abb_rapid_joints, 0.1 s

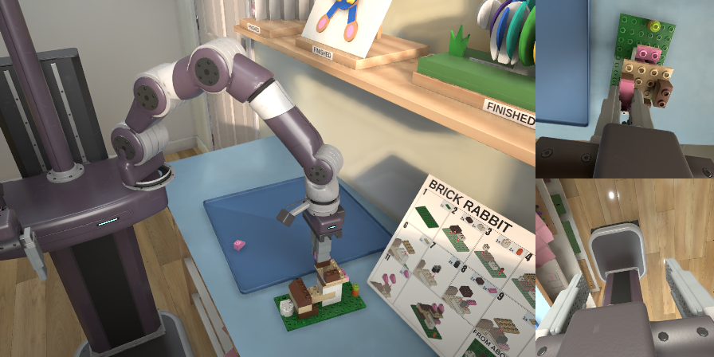R joints -18 -3 19 117 0 47 18, 336 -97 260, 0 0 -100, 0 -100 0, 94. L joints 40 36 18 83 0 43 43, 409 479 134, 0 0 -100, 99 -13 0, 14. Torso joints 678. Base. Camera 974 114 742, -78 34 -52, 43 90 -5
T_ROB_R: MoveAbsJ [-18.3,-3.1,19.1,116.9,0.0,47.1,18.3], vmax, fine, tool0;
T_ROB_R: g_MoveTo 94.0;
T_ROB_L: MoveAbsJ [39.7,36.3,18.1,82.8,-0.1,42.8,42.7], vmax, fine, tool0;
T_ROB_L: g_MoveTo 14.5;
Set_torso [678.0];
Set_base [0.0,0.0,0.0];

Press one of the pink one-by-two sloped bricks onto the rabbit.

T_ROB_L: MoveAbsJ [39.7,36.4,18.2,82.7,0.0,42.7,42.6], vmax, fine, tool0;
T_ROB_L: g_MoveTo 26.5;
Set_base [0.0,-0.1,0.0];
